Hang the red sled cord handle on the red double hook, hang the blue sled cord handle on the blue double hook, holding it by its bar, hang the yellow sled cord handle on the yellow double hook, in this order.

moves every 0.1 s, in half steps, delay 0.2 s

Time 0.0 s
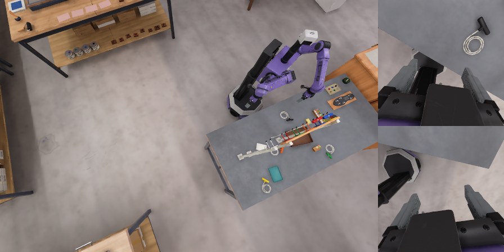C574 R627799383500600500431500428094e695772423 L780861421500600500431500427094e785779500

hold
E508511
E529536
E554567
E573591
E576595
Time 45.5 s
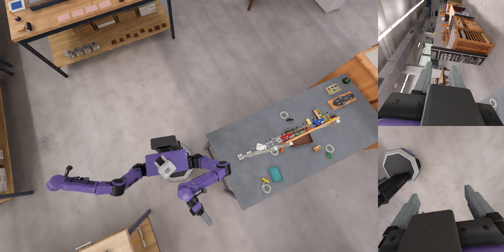C574 R307799229500600500401500483094e385772224 L532744179567505426497600504036e561782252

R500500503 L499500501 B536501531
B533501528
B529500524
B526500520
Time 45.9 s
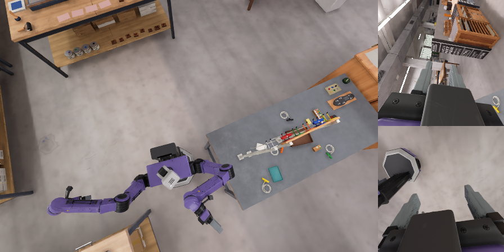C574 R316799199500600500403500474094e394772201 L545744171574505433497600503036e566782247

B522500519
B518500517
R498498504 L498498501 B514500514
B511500511
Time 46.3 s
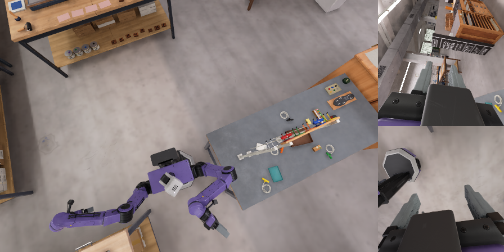C574 R323799181500600500405500468094e401772187 L553744166577505437496600503036e570782243

B507500508
R499500503 B503500505
hold
hold
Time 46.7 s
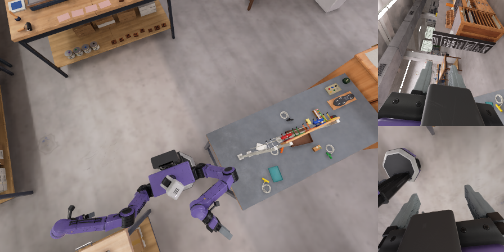C574 R326799174500600500406500466094e404772181 L556744165579505439496600503036e571782242

hold
hold
hold
hold
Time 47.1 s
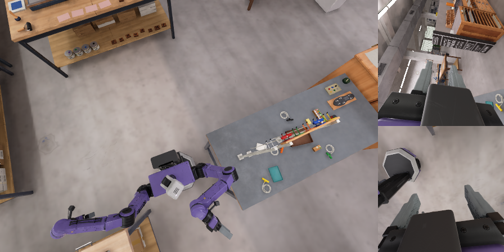C574 R326799174500600500406500466094e405772180 L556744165579505439496600503036e571782242

hold
L508508502497500514500
L520518501499500530500
L550542502496500548500
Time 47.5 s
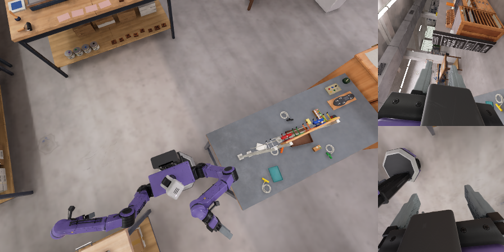C574 R326799174500600500406500466094e405772180 L556744165579505439496600503036e571782242

L578564505495498561500
L608586509495494564500e557550531
L629600512497492563500e568566533
L638608515498490557500e574580534
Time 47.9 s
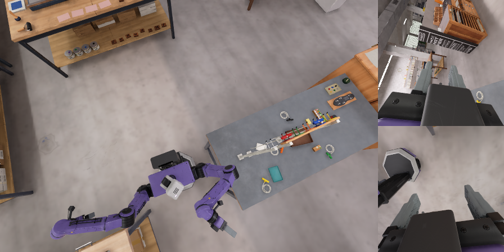C574 R326799174500600500406500466094e405772180 L563750166576523439472596501036e573783245

L640610518499488552500e569586538
L638610522500488546500e563588540
L636610526500486543500e556590540
L636610529501486540500e547588538
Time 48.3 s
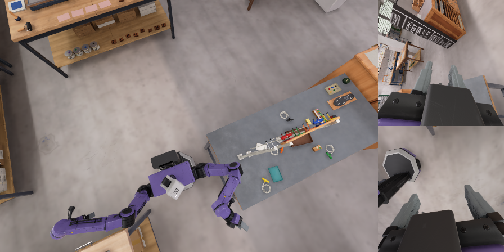C574 R326799174500600500406500466094e405772180 L585767168569544442444583497036e584795250

L638610532501484538500e540588538
L637610535503482537500e532584536
L634610537502482535500
L632610541502480535500
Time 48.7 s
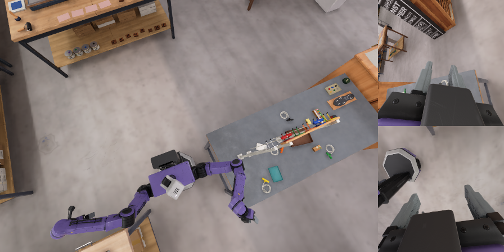C574 R326799174500600500406500466094e405772180 L606784172562559447428569492036e592809256

L630610545502480535500
L627612549504478534500
L625612553504478534500
L623616557504476534500
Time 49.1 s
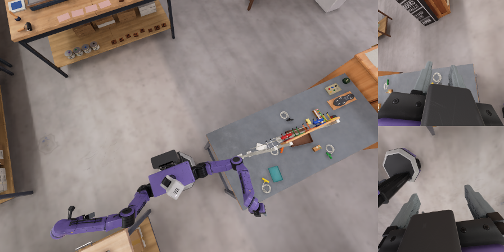C574 R326799174500600500406500466094e405772180 L627801178554570454417554485036e596821262

L621614561504474534500
L617616566505472533500
L611616572505470533500
L608618577505468533500
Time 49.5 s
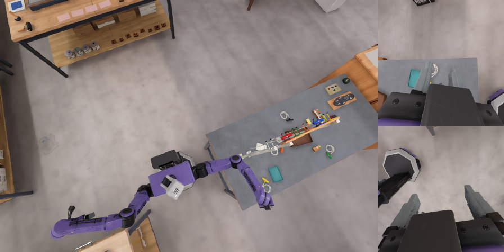C574 R326799174500600500406500466094e405772180 L646819187545581462411538475036e597829266

L601620581505466533500
L595622588508462533500
L586624592508460533500
L575628597509456535500
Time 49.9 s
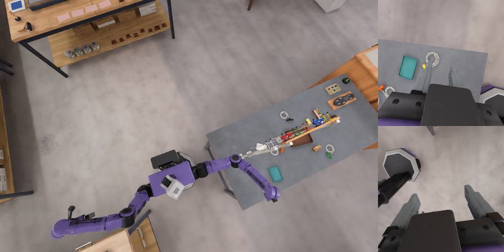C574 R326799174500600500406500466094e405772180 L663838199535589472411523461036e597833267

L564630602509452535500
L549636602513448537500
L536638599515444536500
L521638585516442535500
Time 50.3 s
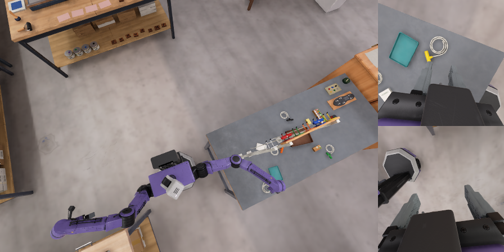C574 R326799174500600500406500466094e405772180 L675858214522596483419509441036e597834267

L510630568515444533500
L503606547513454527500
L499578527511466519500
L499544513
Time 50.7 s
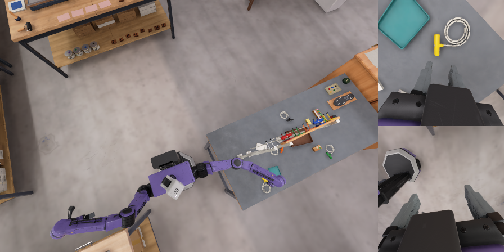C574 R326799174500600500406500466094e405772180 L679880226506600496440500420036e598834262

hold
hold
L499502498500498500500
L499500498
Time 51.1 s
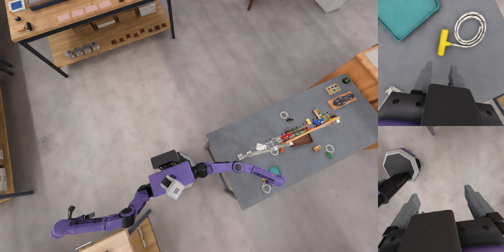C574 R326799174500600500406500466094e405772180 L679887229500600500449500414036e599833256

hold
hold
L498514501
L499530503500500500497
L499554503
